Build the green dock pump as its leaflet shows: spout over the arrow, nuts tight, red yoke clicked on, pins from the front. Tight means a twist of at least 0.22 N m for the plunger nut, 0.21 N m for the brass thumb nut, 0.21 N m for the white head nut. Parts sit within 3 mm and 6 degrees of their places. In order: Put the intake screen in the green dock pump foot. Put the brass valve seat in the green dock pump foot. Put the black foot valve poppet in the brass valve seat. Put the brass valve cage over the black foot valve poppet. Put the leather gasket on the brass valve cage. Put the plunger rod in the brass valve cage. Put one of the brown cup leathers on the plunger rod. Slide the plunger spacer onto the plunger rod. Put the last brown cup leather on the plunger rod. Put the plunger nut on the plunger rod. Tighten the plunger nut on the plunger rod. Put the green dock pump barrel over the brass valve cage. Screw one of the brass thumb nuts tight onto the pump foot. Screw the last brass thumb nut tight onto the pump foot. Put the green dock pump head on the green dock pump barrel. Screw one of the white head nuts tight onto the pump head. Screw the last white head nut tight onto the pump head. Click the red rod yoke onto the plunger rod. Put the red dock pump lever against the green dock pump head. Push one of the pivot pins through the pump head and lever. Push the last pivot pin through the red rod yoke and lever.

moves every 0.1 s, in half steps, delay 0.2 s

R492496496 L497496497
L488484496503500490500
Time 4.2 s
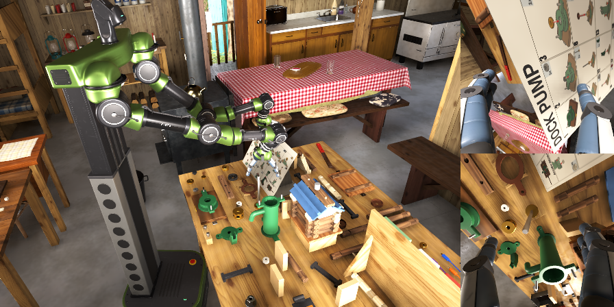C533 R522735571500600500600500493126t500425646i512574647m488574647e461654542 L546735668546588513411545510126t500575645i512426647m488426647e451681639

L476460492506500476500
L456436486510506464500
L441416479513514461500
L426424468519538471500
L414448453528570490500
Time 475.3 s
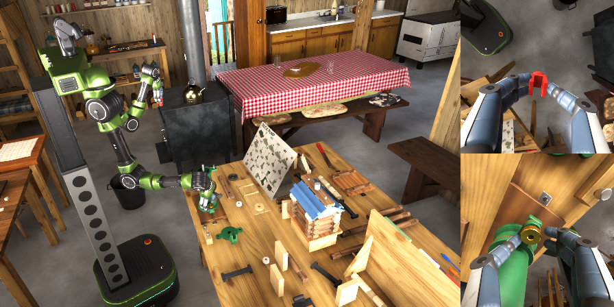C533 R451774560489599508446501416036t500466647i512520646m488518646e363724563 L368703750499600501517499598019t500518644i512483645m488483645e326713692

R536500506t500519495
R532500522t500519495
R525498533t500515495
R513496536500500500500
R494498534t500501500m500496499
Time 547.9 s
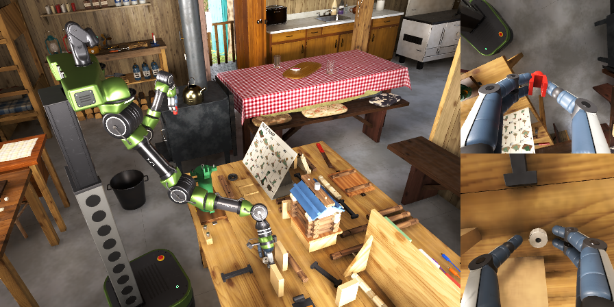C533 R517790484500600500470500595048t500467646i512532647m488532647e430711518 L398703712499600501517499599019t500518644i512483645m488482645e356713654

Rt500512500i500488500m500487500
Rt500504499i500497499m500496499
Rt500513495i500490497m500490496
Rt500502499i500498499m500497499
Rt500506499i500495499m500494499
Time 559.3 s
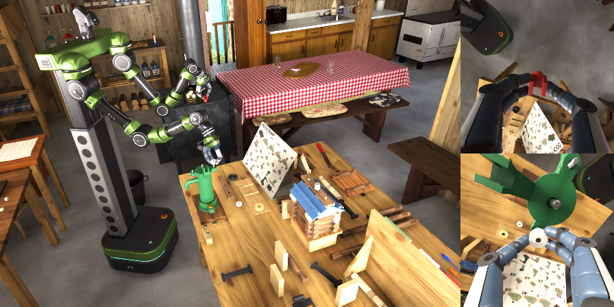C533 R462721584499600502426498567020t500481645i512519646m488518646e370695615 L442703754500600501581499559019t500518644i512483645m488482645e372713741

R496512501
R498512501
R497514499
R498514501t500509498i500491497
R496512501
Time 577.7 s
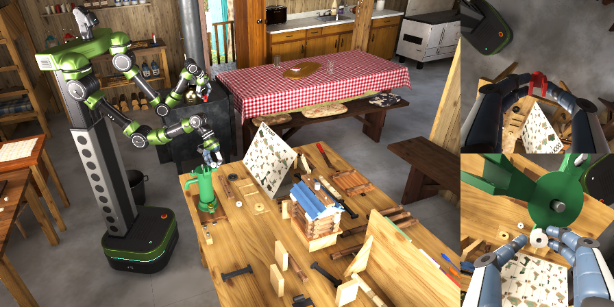C533 R462725584500600500426501567030t500476645i512523647m488523647e368697615 L442703754500600501581499559019t500518644i512483645m488483645e372713741

Rt500504500i500495500m500495500
Rt500504501i500501500m500500499
Rt500503499i500496499m500496499
Rt500511495i500489496m500489496
Rt500519491i500482493m500482494
hold
Rt500519492i500482494m500482494
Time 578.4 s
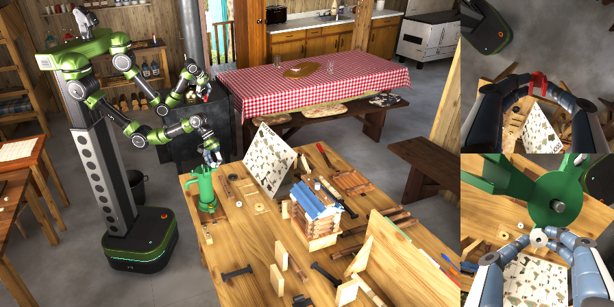C533 R461725584500600500426500567021t500482645i512520647m488519647e368697615 L442703754500600501581499559019t500518644i512483645m488483645e372713741

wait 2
Rt500518492i500483494m500483494
hold
Rt500517493i500484494m500484494
hold
R498498501499512498500
R497498499499528498500t500516493i500485494m500485494
R497498499499542498500
R497498499500550500500
R498498501500552500500
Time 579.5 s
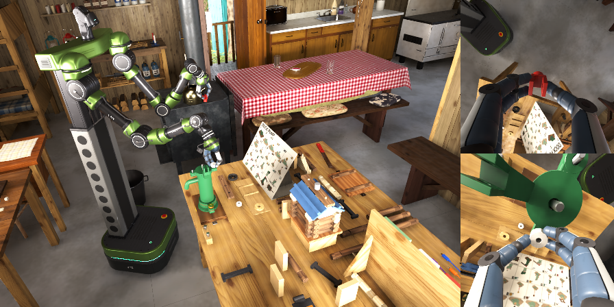C533 R461725584501600500429501570018t500482644i512518646m488518646e369697616 L442703754501600501581499559019t500518644i512483645m488483645e372713741

R498498501500554500500
R498496501500548500500
R500496500500538500500t500518493i500484494m500484494
R498498501500494500500
hold
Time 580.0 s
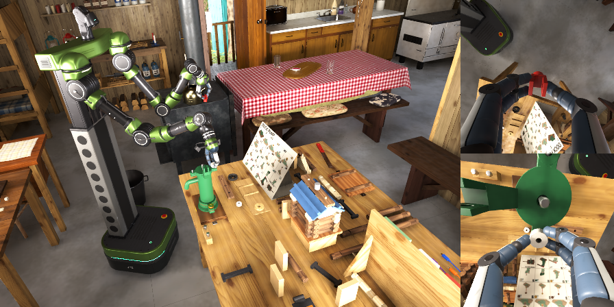C533 R461726584500600500455500589019t500482644i512518646m488518646e372694617 L442703754501600501581499559019t500518644i512483645m488483645e372713741

hold
hold
hold
R496498501500498500500t500513495i500489496m500489496
R497498503500496500500t500504499i500497499m500497499
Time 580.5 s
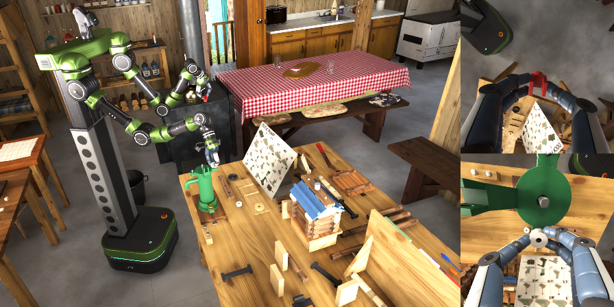C533 R461726584500600500452500588018t500482644i512518646m488518646e372695617 L442703754501600501581499559019t500518644i512483645m488483645e372713741

R497498503500490500500t500499500i500501500m500501500
R497498503500484500500t500498500i500502500m500502500
R497498503500470500500t500497500i500503500m500504500
R498498501500458500500t500496500i500505500m500506500
R498498501499454498500t500494500i500506500m500506500
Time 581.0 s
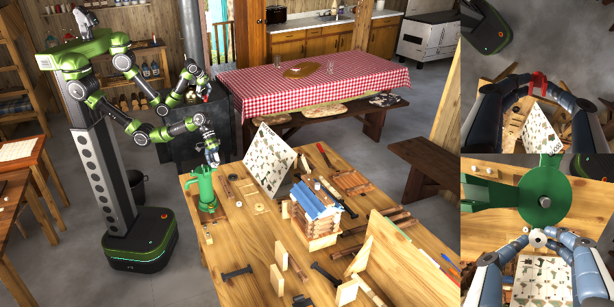C533 R461725584500600500447500585023t500479645i512520646m488519646e371695617 L442703754501600501581499559019t500518644i512483645m488483645e372713741

R497498499499456498500t500494500
R496498500499470498500t500497501
R497498499
hold
hold
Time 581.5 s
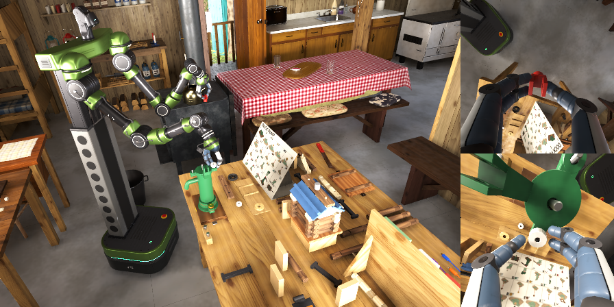C533 R461725584500600500427501568036t500473645i512526647m488526647e368698616 L442703754500600501581499559019t500518644i512483645m488483645e372713741

hold
Rt500505500i500496500m500496500
Rt500506500i500490500m500495500
Rt500506500i500495500m500495500
Rt500506500i500495500m500495500
Rt500505500i500496500m500495500
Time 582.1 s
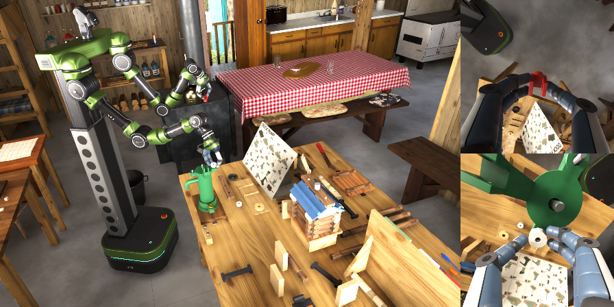C533 R461725584501600500426501567027t500477646i512521647m488522647e368698616 L442703754500600501581499559019t500518644i512483645m488483645e372713741

Rt500501500i500499500m500498500
Rt500510496i500493498m500493498
Rt500519492i500486495m500487495
Rt500521490i500485494m500486494
Rt500519492m500486495
Rt500518493i500486495
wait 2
R496496501500516500500
R496496501500532500500
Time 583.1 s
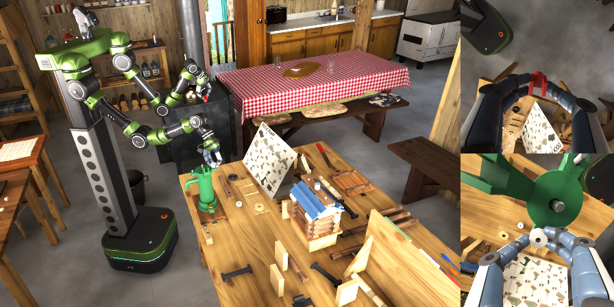C533 R461726584500600500426501567019t500481645i512518646m488519646e368698616 L442703754500600501581499559019t500518644i512483645m488483645e372713741

R496496501500544500500
R496496501500550500500
R496496501500554500500
R496496501500556500500
R496496501500556500500t500516494i500489496m500488496
